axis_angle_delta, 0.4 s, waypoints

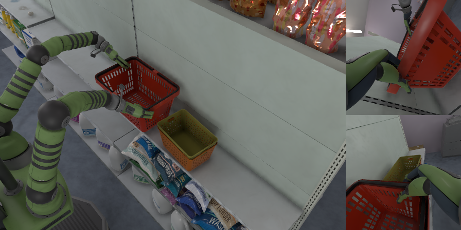R 660 -198 570, 74 9 -66, 6 -100 -6, 6, tips 15 28 148, 23 53 143, 7 46 144. L 803 182 572, 52 -44 -74, 23 90 -37, 20, tips 14 -15 148, 24 -50 145, 6 -50 144. Camera 28 -1091 1658, 46 52 -72, 74 -67 -1

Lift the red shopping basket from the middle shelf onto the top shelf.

right position: 1.3 -0.8 -2.6; rotation: 0.03 -0.72 0.69 2.1; gripper: 0.0; thumb: -0.5 2.8 -0.5; index: -0.2 -1.4 -0.6; middle: -0.2 -1.7 -0.8
left position: 1.3 -0.8 -2.9; rotation: 0.91 -0.28 0.31 1.7; gripper: 0.5; thumb: -0.2 -3.2 -0.2; index: -0.6 2.4 -1.3; middle: -0.1 1.3 -0.6
